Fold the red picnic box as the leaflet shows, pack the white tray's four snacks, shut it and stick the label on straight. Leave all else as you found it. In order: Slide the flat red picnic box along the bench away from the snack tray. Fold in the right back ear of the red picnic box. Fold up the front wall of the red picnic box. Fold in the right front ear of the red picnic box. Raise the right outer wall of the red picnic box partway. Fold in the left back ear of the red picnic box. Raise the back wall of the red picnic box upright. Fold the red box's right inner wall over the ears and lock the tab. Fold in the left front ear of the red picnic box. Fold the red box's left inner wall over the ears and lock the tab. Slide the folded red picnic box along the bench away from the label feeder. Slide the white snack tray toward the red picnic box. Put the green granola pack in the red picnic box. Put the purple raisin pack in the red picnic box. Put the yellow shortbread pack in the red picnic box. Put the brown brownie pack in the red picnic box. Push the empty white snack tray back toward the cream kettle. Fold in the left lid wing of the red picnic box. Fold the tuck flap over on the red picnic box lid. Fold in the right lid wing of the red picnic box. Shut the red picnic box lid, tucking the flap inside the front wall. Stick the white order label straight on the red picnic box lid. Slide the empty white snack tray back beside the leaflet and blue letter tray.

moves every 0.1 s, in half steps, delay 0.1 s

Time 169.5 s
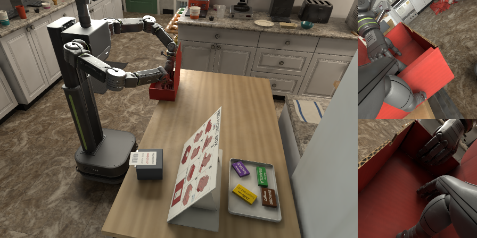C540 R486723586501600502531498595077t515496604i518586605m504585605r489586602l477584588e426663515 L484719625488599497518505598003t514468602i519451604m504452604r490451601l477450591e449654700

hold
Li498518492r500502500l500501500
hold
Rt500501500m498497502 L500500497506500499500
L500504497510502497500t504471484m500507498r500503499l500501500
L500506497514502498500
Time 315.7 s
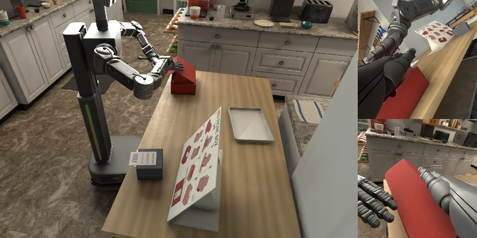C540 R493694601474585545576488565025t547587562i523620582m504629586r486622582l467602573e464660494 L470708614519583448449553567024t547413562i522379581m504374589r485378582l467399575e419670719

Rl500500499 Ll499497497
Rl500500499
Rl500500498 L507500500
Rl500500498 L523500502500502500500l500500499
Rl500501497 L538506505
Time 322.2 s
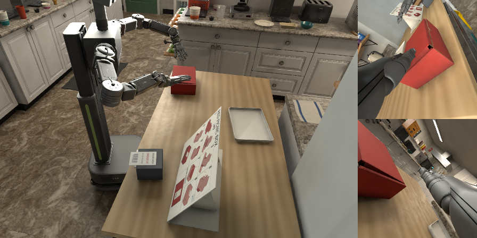C540 R507699554543588519564456563025t547587562i523620582m504628585r485621582l467603571e432655472 L507706666525595483477523595024t547413562i522379581m504374589r485378582l466397571e426656719

R460544491482460501500 L460542521492490480500
R460546491482460501500 L466548513493492483500
R460550493483460500500 L473550503495494486500
R464562501484464501500 L481554496495496489500
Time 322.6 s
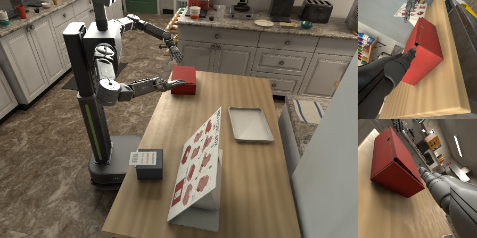C540 R500707553537591519548464580025t547587562i523620582m504628585r485621582l467603572e429653470 L502713669537591480476530592024t547413562i522379581m504374589r485378582l466397571e416658722

R470572510487468501500 L485554489497498493500
R481582523492478501500 L490552483
R489580532494488501500 L495548479
R494558533 L498532476
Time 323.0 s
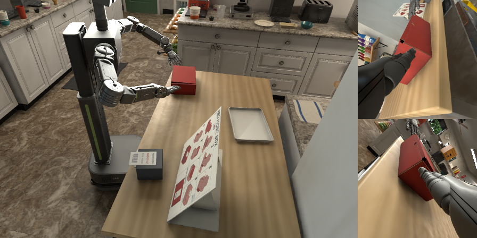C540 R496721556534592519533470589025t547587562i523620582m504628585r485621582l467603572e434657472 L500723667540589479476532592024t547413562i522379581m504374589r485378582l466397571e415663722

R496530529 L498516476e515504496
R497508528 L496504475
R498498523500500503500 L498496476
R503480517501500513500e526484509 L501480481501500513500i500499499
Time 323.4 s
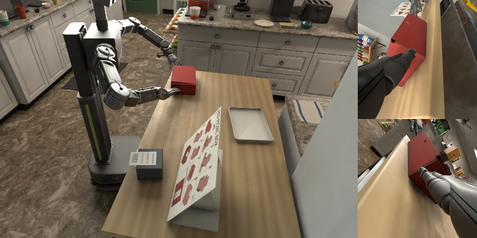C540 R496725560533592518533470590025t547587562i523620582m504628585r485621582l467603572e436661474 L500725664540589480476532592024t547413562i522379581m504374589r485378582l466397571e417663721

R509464509501500526500 L505464489501500526500i501499499
R514452505500500534500i500502498 L510450493501500536500i502497496m501496494
R515446503501500540500i501503497m504504497 L514446495502500541500i502497496m502495493
R515442503499498542500i501504496m504504496 L516446495502500541500i503497495m502494492
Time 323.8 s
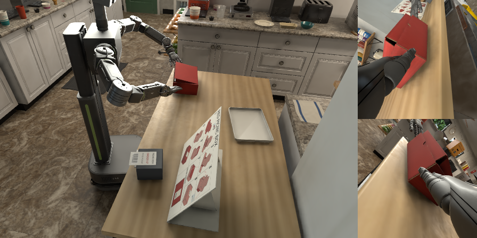C540 R497720561520596519538475589022t547587562i522618585m501625589r485621582l467603572e440657475 L501720662528594479471529591021t547413562i521382585m502376591r485378582l466397571e420660721

R516442505501498543500m505504496 L518446496504502542500m503494491
R521444505502496541500m505504495 L521446495504502542500i503496494m503493490
R525446503502498541500i502504495m506505494 L524448495504502542500i504496493m503493490
R529448504502498541500i502504494e548482530 L526448494502502541500i504496493m503492489e568476468
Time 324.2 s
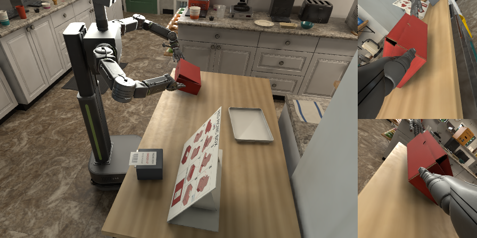C540 R500711561497598520543484589023t547587562i522618584m501626589r485621582l467603572e444653477 L503712662504598480465520591021t547413562i521382585m502376591r485378582l466397571e427656719

R531448505501498540500m506505493 L529450494502502541500i504496493m504492488e570474462
R534450505501496540500i501504495m506505493 L532452493502502541500i504496492m504492488
R536452504499496542500m507505493 L535454493502502541500m504492487
R538456505501496543500 L537456490502502541500i504497493m504493487
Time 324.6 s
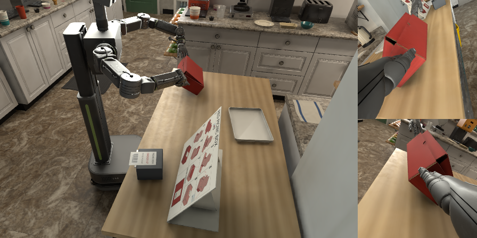C540 R505703561474594521545493589024t547587562i522619582m502627588r485621582l467603572e451651481 L508704662481596481461511591023t547413562i522381582m503374589r485378582l466397571e438653713

R536460504501498540500m507505492 L536460491503502540500m504494489
R525470506502498528500i501504495m507505492 L524470490502504528500m504492489
Rm507505491 L511482491501504516500m504493492
R501490506m507505491
